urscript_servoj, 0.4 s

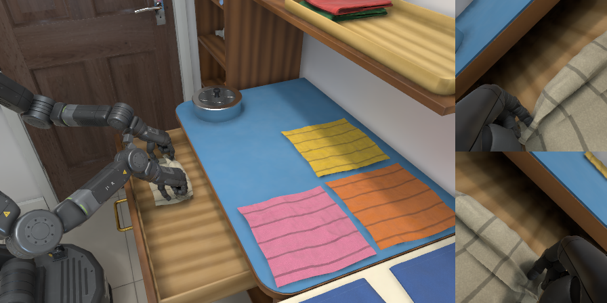R joints 43 20 -53 80 15 -60 42, 577 -98 665, 3 0 -100, 99 12 3, 19, tips 15 23 124, 15 71 125, 6 43 74, -10 41 65, -22 40 59. L joints 35 14 -39 80 10 -61 30, 578 98 665, 4 -1 -100, -99 13 -4, 20, tips 15 -23 124, 15 -72 125, 6 -44 74, -10 -41 66, -22 -39 59. Torso joints 237. Base. Camera 476 -942 1470, 25 75 -61, 94 -34 -3
servoj([0.7452, 0.3525, -0.9300, 1.3881, 0.2690, -1.0404, 0.7381]) # right
rq_move(205) # right
set_thumb([0.015, 0.023, 0.124]) # right
set_index([0.015, 0.071, 0.125]) # right
set_middle([0.006, 0.043, 0.074]) # right
set_ring([-0.010, 0.041, 0.065]) # right
set_little([-0.022, 0.040, 0.059]) # right
servoj([0.6180, 0.2422, -0.6799, 1.3876, 0.1725, -1.0622, 0.5309]) # left
rq_move(202) # left
set_thumb([0.015, -0.023, 0.124]) # left
set_index([0.015, -0.072, 0.125]) # left
set_middle([0.006, -0.044, 0.074]) # left
set_ring([-0.010, -0.041, 0.066]) # left
set_little([-0.022, -0.039, 0.059]) # left
set_torso([0.237])
set_base([0.000, 0.000, 0.0000])

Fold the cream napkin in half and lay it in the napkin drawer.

servoj([0.7293, 0.3649, -0.9289, 1.4226, 0.2596, -1.0541, 0.7488]) # right
rq_move(204) # right
set_thumb([0.015, 0.023, 0.125]) # right
set_ring([-0.010, 0.040, 0.066]) # right
set_little([-0.021, 0.039, 0.060]) # right
servoj([0.6039, 0.2503, -0.6793, 1.4157, 0.1744, -1.0818, 0.5347]) # left
rq_move(255) # left
set_thumb([0.016, -0.041, 0.121]) # left
set_index([0.017, -0.058, 0.122]) # left
set_middle([0.006, -0.044, 0.070]) # left
set_ring([-0.010, -0.041, 0.062]) # left
set_little([-0.021, -0.040, 0.056]) # left
